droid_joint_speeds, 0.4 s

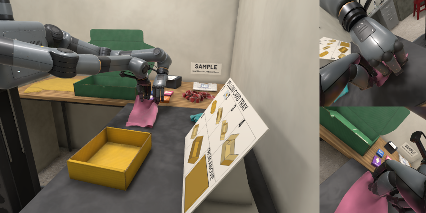R joints 79 -1 -73 55 89 -49 -23, 533 277 65, 0 0 -100, 4 100 0, 0, tips 17 39 122, 24 56 124, 6 56 125, -13 52 121. L joints 45 49 -30 71 96 -87 -74, 614 278 67, 0 0 -100, 2 100 0, 0, tips 18 -40 122, 24 -54 125, 6 -53 123, -13 -50 121. Torso joints 632. Base. Camera 803 -809 444, -15 92 -35, 99 16 1

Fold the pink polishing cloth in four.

[0.16, -0.25, -0.08, -0.44, 0.29, 0.05, -0.22, 1.00, 0.000, 0.000, 0.000, 0.000, 0.000, 0.000, 0.000, 0.000, 0.000, 0.000, 0.000, 0.000, 0.04, -0.01, 0.00, -0.16, 0.01, -0.04, -0.13, 1.00, 0.000, 0.000, 0.000, 0.000, 0.000, 0.000, 0.000, 0.000, 0.000, 0.000, 0.000, 0.000, -0.001, 0.000, 0.000, 0.000]
